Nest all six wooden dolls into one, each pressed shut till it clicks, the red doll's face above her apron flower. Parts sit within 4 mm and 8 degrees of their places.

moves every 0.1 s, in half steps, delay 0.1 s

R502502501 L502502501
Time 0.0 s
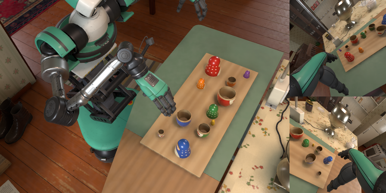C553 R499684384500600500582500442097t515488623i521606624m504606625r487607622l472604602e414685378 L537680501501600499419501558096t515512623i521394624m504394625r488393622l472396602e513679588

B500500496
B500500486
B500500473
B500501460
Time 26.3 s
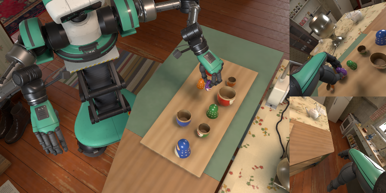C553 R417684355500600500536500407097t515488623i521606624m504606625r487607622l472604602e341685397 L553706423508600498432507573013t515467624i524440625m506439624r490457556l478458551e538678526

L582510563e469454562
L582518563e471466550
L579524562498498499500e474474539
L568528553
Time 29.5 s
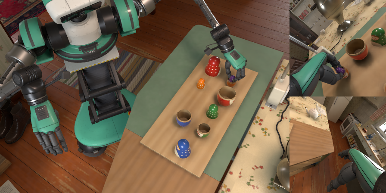C553 R417684354500600500536500407097t515488623i521606624m504606625r487607622l472604602e341685397 L584731447506600495431507572013t515468624i523439625m506439624r490457556l478458551e530666542

Lt500501500i500498500m500498500
Lt500501500i500497500m500497500
Lt500502500i500497500m500497500
Lt500504500i500496500m500496500
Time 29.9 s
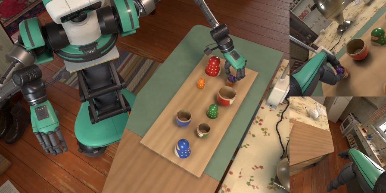C553 R417684354500600500536500407097t515488623i521606624m504606625r487607622l472604602e341685397 L584731447506600496431507572018t515470625i523437626m506437625r490457556l478458551e530665542

Lr500502502l500501501
Lr500502506l501502505
Lr500500505l500501503
L500492500t500504500i500495500m501495501r500501503l501502506
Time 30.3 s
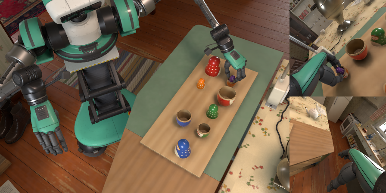C553 R417684354500600500536500407097t515488623i521606624m504606625r487607622l472604602e341685397 L584731447506600495431507572025t515474625i523433626m506434625r490459558l478459552e530665542

L500482500t500508500i500491500m501491501r500500502
L492470500501500502500r500500502
L479464500r500499503l500500502
L458466500501500502500r500500502
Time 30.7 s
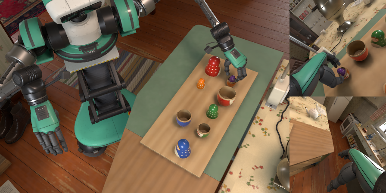C553 R417684354500600500536500407097t515488623i521606624m504606625r487607622l472604602e341685397 L584728447505600496431507572039t515480625i523426626m506426626r490459562l479461558e529665543

L437476500503500503500r500500502
L418488500
L410496500501500504500r500501501e482488518
L413502501502500506500r500501501e486492515
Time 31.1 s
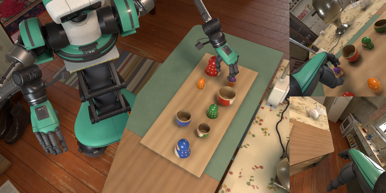C553 R417684354500600500536500407097t515488623i521606624m504606625r487607622l472604602e341685397 L571722447504600497431505572042t515482625i523424626m507425626r490459565l479461559e526661546

L425506500e490494509
L439510500501500504500
L452512500503502503500
L467510502
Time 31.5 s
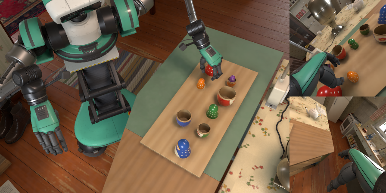C553 R417684354500600500536500407097t515488623i521606624m504606625r487607622l472604602e341685397 L555724447501600497431503572042t515482625i523424626m507425626r490460566l479461559e524660549

L482510501501500502500
L492510500
L498506499
hold
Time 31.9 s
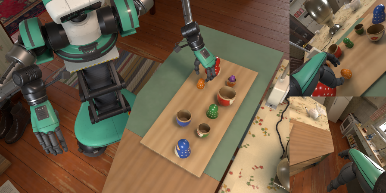C553 R417684354500600500536500407097t515488623i521606624m504606625r487607622l472604602e341685397 L550726447500600498431501573042t515482625i523424626m507425626r490460566l479461559e523659549

L500500500
hold
hold
L500510500
L500520500
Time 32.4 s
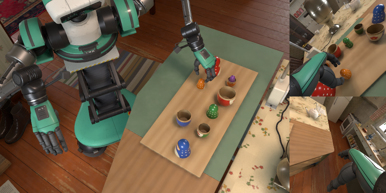C553 R417684354500600500536500407097t515488623i521606624m504606625r487607622l472604602e341685397 L550727447500600498431501573042t515482625i523424626m507425626r490460566l479461559e524659549

L500530500
L500532500
L498528501
L498520501t500497500i500503500m500504500
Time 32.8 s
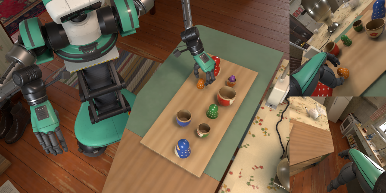C553 R417684354500600500536500407097t515488623i521606624m504606625r487607622l472604602e341685397 L550733447500600499431501573042t515482625i523424626m507425626r490460566l479461559e525660547

L500512500t500495500i500506500m500506500
L501506502t500498500i500503500m500502500
Lt501493499i500503499m500503499
Lt500498500i500502500m500501500
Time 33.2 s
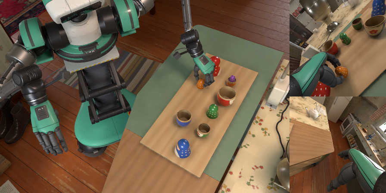C553 R417684354500600500536500407097t515488623i521606624m504606625r487607622l472604602e341685397 L550735447500600499431501573035t515478625i523429626m507429626r490460566l479461559e526661547

Lt501494499i500504499m500504499
Lt500500501i500501500m500502500
Lt500496500i500504500m500505500
hold
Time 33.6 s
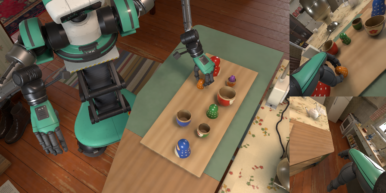C553 R417684354500600500536500407097t515488623i521606624m504606625r487607622l472604602e341685397 L550735447500600499431501573028t515474624i523431625m507432625r490460566l479461559e525661547

Lt500495500i500504500m500505500
L500500500t500495499i500501500m500502499
Lt501486496i500505498m499505497r500500498l500500498
Lt502478493i499509497m499509496r500500497l501500497
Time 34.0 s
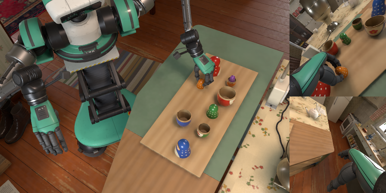C553 R417684354500600500536500407097t515488623i521606624m504606625r487607622l472604602e341685397 L550735447500600498431501573025t515473625i524433626m507434625r490460566l479461559e525661547

Lt502477492i499511497m499510496
Lm500511496r500500497l501499497
Li498511497r500500497
Ll500500498
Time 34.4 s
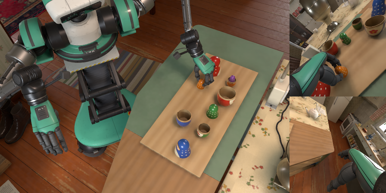C553 R417684354500600500536500407097t515488623i521606624m504606625r487607622l472604602e341685397 L550735447500600498431501573022t516470624i524433625m506434625r490460562l479460556e525661547

Lr500500497l500500498
hold
L500492500r500499497l500499498
L500482500
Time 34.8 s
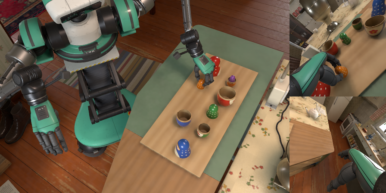C553 R417684354500600500536500407097t515488623i521606624m504606625r487607622l472604602e341685397 L550735447500600499431501573022t516470624i524433625m506434625r490460559l479460553e525661547

L504468501
L513456500t501480493i498512497r499499499l500499499
L527448500
L546446501
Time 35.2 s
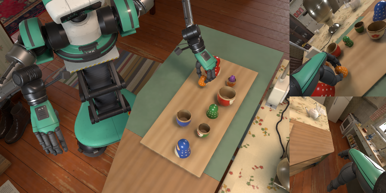C553 R417684354500600500536500407097t515488623i521606624m504606625r487607622l472604602e341685397 L551728447500600498431501573022t516471624i523433625m506434625r490459557l478459552e524659548

L565448501498500501500r500499499l500499499
L580456501e509514495
L588466501e517520487
L592478501498500499500e521522479
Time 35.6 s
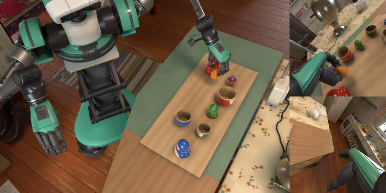C553 R417684354500600500536500407097t515488623i521606624m504606625r487607622l472604602e341685397 L566718447500600498431501573022t516471624i523433625m506435625r490458556l478458551e525660548

L586494501
L571510501
L546524501
L521532500
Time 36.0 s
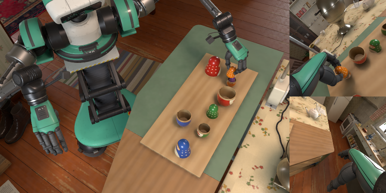C553 R417684354500600500536500407097t515488623i521606624m504606625r487607622l472604602e341685397 L583718447500600497431502573022t516471624i523433625m506435625r490458556l478458551e529665543

L504532501
L499524502
L499514502
L500508500
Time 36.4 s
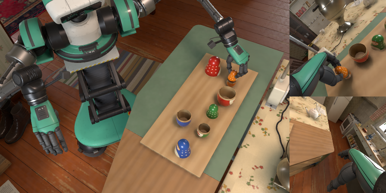C553 R417684354500600500536500407097t515488623i521606624m504606625r487607622l472604602e341685397 L584724447500600497431503573022t516471624i523433625m506435625r490458556l478458551e530666542

hold
hold
Lt500479493r500499500
hold
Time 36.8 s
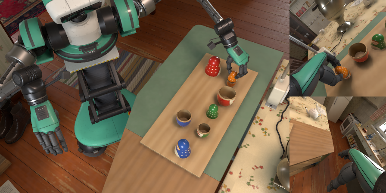C553 R417684354500600500536500407097t515488623i521606624m504606625r487607622l472604602e341685397 L584724447500600497431503573022t516471624i523433625m506435625r490458556l478458551e530666542

hold
L500500500
L501504502498500501500
L499506502496500501500
